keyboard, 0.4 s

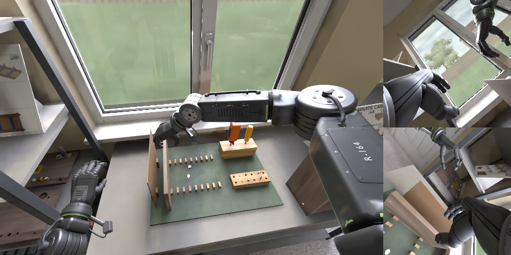R -85 449 404, 3 97 25, -99 5 -10, 40, tips 13 13 104, 18 66 105, 4 66 105, -10 66 102, -23 68 92. L -281 454 284, -6 58 82, 4 82 -57, 40, tips 13 -12 104, 18 -66 105, 3 -65 105, -11 -66 102, -23 -68 91. Base. Head -9 42. Camera 1479, 0 67 74, 100 0 0

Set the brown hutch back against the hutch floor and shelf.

R> a59 f14 w11 k10 q1
